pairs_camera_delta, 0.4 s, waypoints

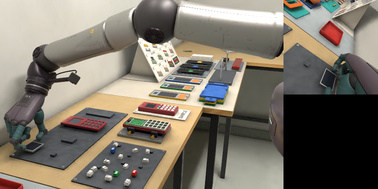R -284 134 780, -1 95 32, -38 29 -88, 27, tips 16 17 106, 17 76 108, 6 43 74, -10 40 66, -21 39 59. Base. Camera 385, 1 -95 -31

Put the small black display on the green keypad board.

position x=+0 y=+5 z=+1 rotation rx=+0.0 ry=+0.1 rz=+0.1 thumb thumb_x=+0 thumb_y=-1 thumb_z=+0 index index_x=+0 index_y=+0 index_z=+0 middle middle_x=+0 middle_y=+0 middle_z=-1 ring ring_x=+0 ring_y=+0 ring_z=+0 little little_x=+0 little_y=+0 little_z=+0 | base forward=+0 left=+0 turn_left=+0.0
